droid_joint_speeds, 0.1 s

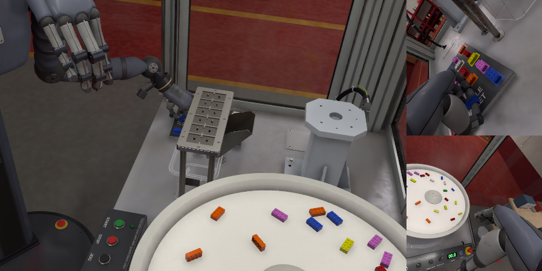R joints 118 10 -80 65 -102 94 -127, 611 -12 1378, 0 0 -100, 100 0 0, 96, tips 15 -12 123, 21 106 124, 4 106 125, -13 107 122, -28 104 102. L joints -21 -1 67 94 45 -51 -57, 167 586 732, -3 17 -98, -92 -40 -4, 6, tips 18 -32 106, 18 -61 108, 6 -45 64, -10 -43 57, -22 -41 52. Torso joints 780. Base. Camera 1146 -297 1721, -55 56 -62, 68 73 6

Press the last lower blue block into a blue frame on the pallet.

[0.00, 0.00, 0.00, 0.00, 0.00, 0.00, 0.00, 0.00, 0.000, 0.000, 0.000, 0.000, 0.000, 0.000, 0.000, 0.000, 0.000, 0.000, 0.000, 0.000, 0.000, 0.000, 0.000, -0.01, 0.01, 0.00, 0.03, -0.01, -0.03, 0.03, 0.87, -0.005, 0.022, -0.003, -0.002, -0.023, 0.001, 0.000, 0.000, 0.000, 0.000, 0.000, 0.000, 0.000, 0.000, 0.000, 0.000, 0.000, 0.000, 0.00]
